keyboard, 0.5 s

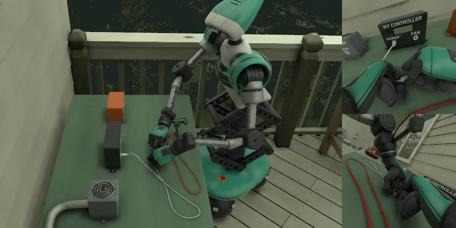R -3 1198 1247, -12 77 -62, -32 -62 -71, 0, tips 21 44 80, 17 48 124, 6 44 75, -10 40 66, -22 38 60. L -6 1216 1218, -15 92 36, 94 2 34, 9, tips 18 -30 106, 18 -64 107, 7 -43 74, -10 -40 66, -22 -39 60. Base. Camera 1933, 3 61 79, 100 -5 0

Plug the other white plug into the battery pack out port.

R> index 0 4 1 L> a2 f2 s1 e2 x7 thumb 0 -5 0 index 1 6 0 middle -1 0 -1
